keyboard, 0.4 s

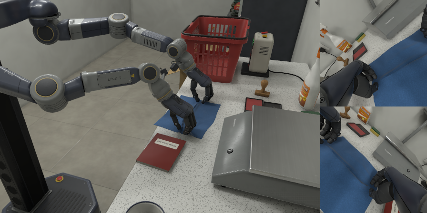R 73 536 737, 1 100 0, 97 -1 -25, 11, tips 16 39 122, 21 65 124, 4 65 124, -12 64 122, -28 66 109. L 166 536 935, 1 100 0, -92 1 40, 10, tips 16 -39 122, 21 -62 124, 4 -64 124, -12 -63 122, -28 -64 109. Camera 550, 0 52 85, 100 1 0

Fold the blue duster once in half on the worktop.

R> r1 z5 thumb 0 -1 1 ring 0 -2 0 L> r1 z6 thumb 0 3 1 index 0 -3 1 ring 0 2 0 little 0 2 0
